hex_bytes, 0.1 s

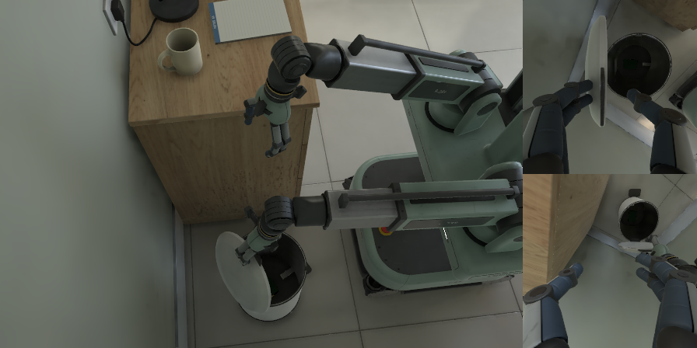R -17 881 522, -24 97 -9, 59 7 -80, 77, tips 0 -48 146, 12 46 147, -12 47 147. L -36 1153 327, -24 97 -8, 81 24 54, 49, tips 0 34 146, 12 -32 147, -12 -32 147. Camera 1735, -2 90 43, 100 2 0

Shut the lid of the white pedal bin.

8008008008008008006448008008008008008008008008008018F083B88B7B47EE9D5800800800800800800800800800
